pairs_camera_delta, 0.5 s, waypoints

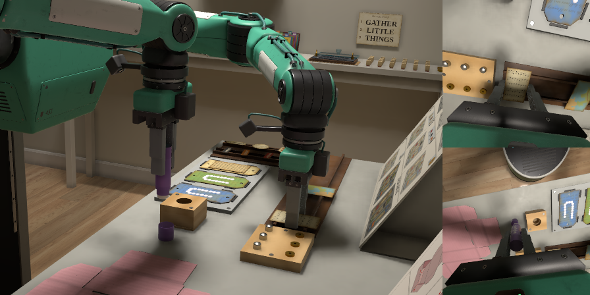R -90 25 863, -5 96 29, 34 -25 91, 23. L 126 112 946, -4 96 29, 34 -26 91, 49. Base. Camera 393, 5 -96 -29

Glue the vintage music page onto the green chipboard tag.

R: position x=+0 y=+0 z=+0 grip=-11 | L: position x=-27 y=-35 z=+31 grip=-8 | base forward=+0 left=+0 turn_left=+0.0
